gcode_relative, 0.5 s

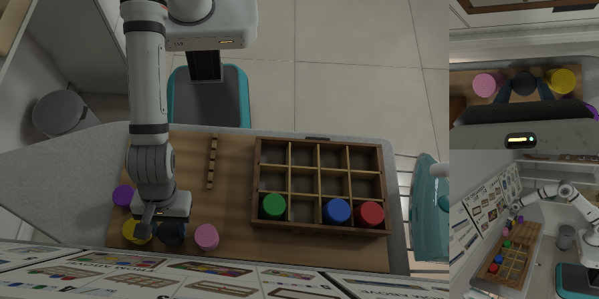R 785 -28 958, 37 -3 -93, -9 -100 0, 51. Base. Camera 892 113 1649, -39 -2 -92, 3 100 -3

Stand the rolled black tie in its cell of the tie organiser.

G91 G1 X-18.4 Y25.4 Z64.9 A0.0 B0.1 C2.2 S44.7
